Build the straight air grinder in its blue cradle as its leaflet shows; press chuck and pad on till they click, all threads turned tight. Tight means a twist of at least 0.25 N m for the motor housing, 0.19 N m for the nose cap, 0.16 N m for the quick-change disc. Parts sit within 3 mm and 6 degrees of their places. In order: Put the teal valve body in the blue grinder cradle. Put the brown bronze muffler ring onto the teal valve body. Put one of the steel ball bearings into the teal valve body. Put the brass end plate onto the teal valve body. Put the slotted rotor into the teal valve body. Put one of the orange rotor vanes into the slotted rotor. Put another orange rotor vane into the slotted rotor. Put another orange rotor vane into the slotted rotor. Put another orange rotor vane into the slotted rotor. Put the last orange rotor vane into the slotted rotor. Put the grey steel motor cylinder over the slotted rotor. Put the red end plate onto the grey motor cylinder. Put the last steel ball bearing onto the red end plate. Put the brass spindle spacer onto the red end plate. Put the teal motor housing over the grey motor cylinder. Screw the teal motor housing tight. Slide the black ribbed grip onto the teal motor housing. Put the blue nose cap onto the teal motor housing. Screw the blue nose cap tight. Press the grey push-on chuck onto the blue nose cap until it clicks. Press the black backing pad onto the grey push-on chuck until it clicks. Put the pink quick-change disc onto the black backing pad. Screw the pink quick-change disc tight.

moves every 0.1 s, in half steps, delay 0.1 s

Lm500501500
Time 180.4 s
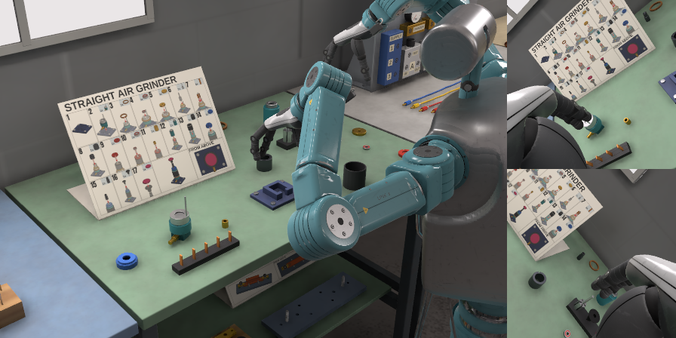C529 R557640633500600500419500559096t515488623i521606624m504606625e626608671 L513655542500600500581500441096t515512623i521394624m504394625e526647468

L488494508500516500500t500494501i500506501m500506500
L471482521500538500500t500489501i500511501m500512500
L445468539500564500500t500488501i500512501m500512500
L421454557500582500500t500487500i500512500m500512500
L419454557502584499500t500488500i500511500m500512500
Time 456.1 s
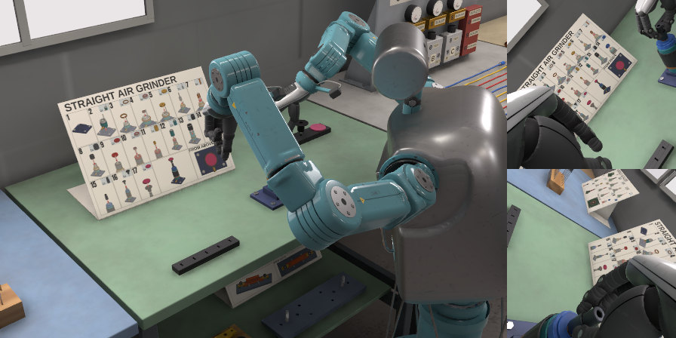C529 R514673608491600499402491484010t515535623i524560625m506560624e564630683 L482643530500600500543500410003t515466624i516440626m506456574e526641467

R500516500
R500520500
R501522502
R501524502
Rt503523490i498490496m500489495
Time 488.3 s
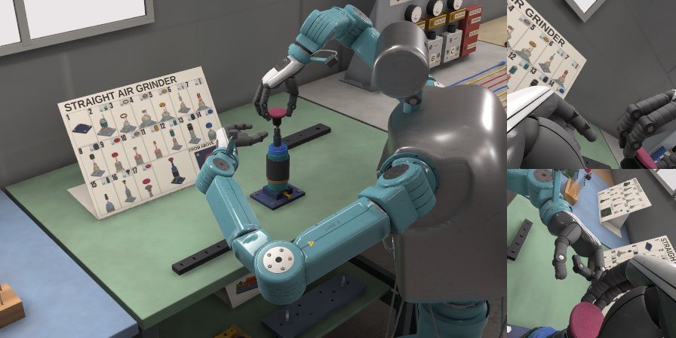C529 R513657607500600501404500473039t515520624i524573625m507576625e565625679 L499663596578503563563500422026t515482624i515425626m506456574e510684486

Rt501520496i499492499m499489497
Rm500489497
hold
R500496500t500519496
hold
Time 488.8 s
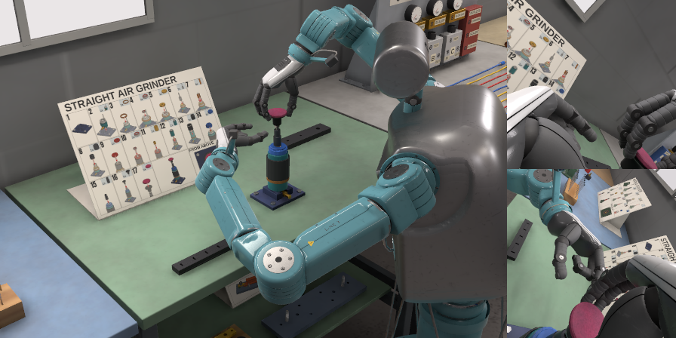C529 R513656607500600501404500473040t515520624i524573625m507576625e565625679 L499663596578503563563500422026t515482624i515425626m506456574e510684486

hold
R502496499t500514497i499495499m500492498
R502494499t500505500i500498500m500497500
Rt500499500i500501500m500501500
Rt500499500i500501500
Rt500499500i500502500m500502500
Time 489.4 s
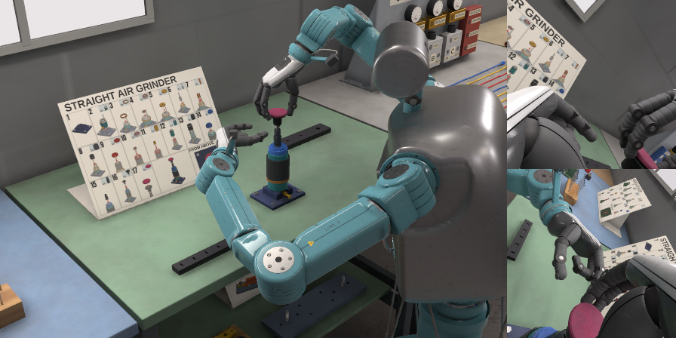C529 R513656607500600501404500473044t515517625i524575625m507577626e565624679 L499663596578503563563500422026t515482624i515425626m506456574e510684486

Rt500499500i500502500m500502500
Rt500495500i500506500m500505500
R500498500t500490499i500510500m500509499
R500482500t500492499m500506499
R500462500t500496500
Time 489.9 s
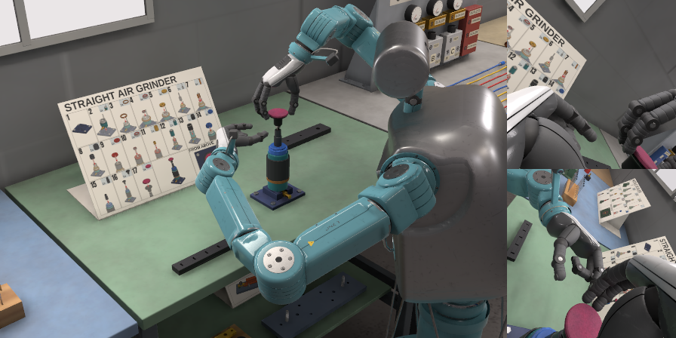C529 R513655607500600501404500473059t515510624i524583625m507585626e565624679 L499663596578503563563500422026t515482624i515425626m506456574e510684486

R500446500
R500440500
R500440500e509472481
R499450498e509474483
R500470500
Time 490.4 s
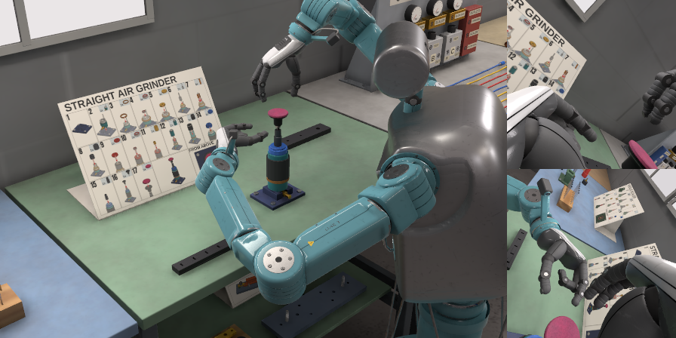C529 R513641607500600501404500473063t515508625i524586625m507586625e567618675 L499663596578503563563500422026t515482624i515425626m506456574e510684486

hold
hold
hold
hold
hold
